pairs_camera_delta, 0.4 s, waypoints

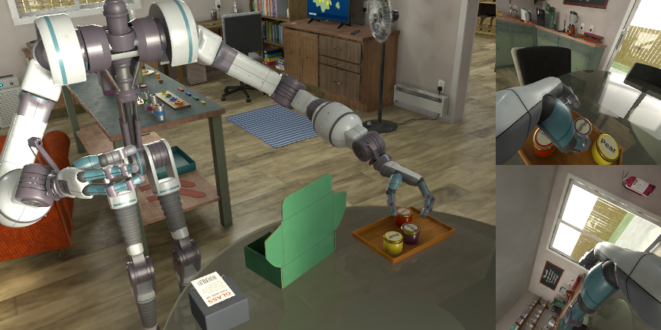R -247 -8 968, 93 -34 15, 27 34 -90, 119, tips 21 -14 152, 30 130 154, 6 130 155. L 500 142 1427, -6 95 -30, -98 0 18, 68, tips 21 -13 153, 30 -102 154, 5 -103 155. Camera 881, -8 -90 -43

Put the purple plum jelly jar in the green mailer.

R: position x=+1 y=+1 z=-1 thumb thumb_x=+0 thumb_y=+0 thumb_z=+0 | L: position x=+4 y=+52 z=-2 rotation rx=+0.0 ry=+0.0 rz=-0.2 thumb thumb_x=+0 thumb_y=+0 thumb_z=+0 index index_x=+0 index_y=-1 index_z=+0
